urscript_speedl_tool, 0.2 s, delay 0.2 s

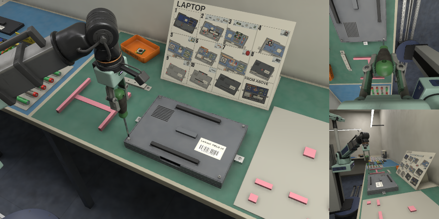R -160 609 593, 0 100 0, -47 0 -88, 31. Base. Camera 820, -4 74 67, 100 6 0

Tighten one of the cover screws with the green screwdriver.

speedl(in_tool([0.000, 0.000, 0.021, 0.00, 0.00, 0.00]), a=5)
rq_move(198)
set_base([0.000, 0.000, 0.00])
